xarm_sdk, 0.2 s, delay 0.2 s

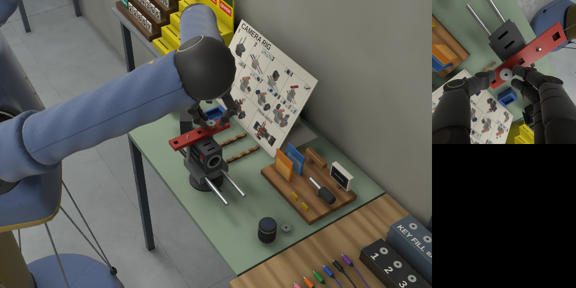R 638 34 211, 0 0 -100, -94 35 0, 32, tips 0 -28 177, 15 26 178, -15 26 178. Base. Camera 406 -1204 1342, 14 70 -70, 98 -20 -1
arm.set_servo_cartesian([637.7, 34.1, 210.5, -179.7, -0.1, -110.5])
arm.set_gripper_position(178)
arm.move_thumb(0.0, -28.1, 176.7)
arm.move_index(15.2, 26.3, 178.0)
arm.move_middle(-15.2, 26.2, 177.8)
base.move(0.0, 0.0, 0.0)

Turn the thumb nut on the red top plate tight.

arm.set_servo_cartesian([636.9, 36.7, 211.0, -180.0, -0.5, -64.7])
arm.set_gripper_position(177)
arm.move_thumb(0.0, -28.5, 176.7)
arm.move_index(15.2, 26.1, 177.8)
arm.move_middle(-15.2, 26.2, 177.7)
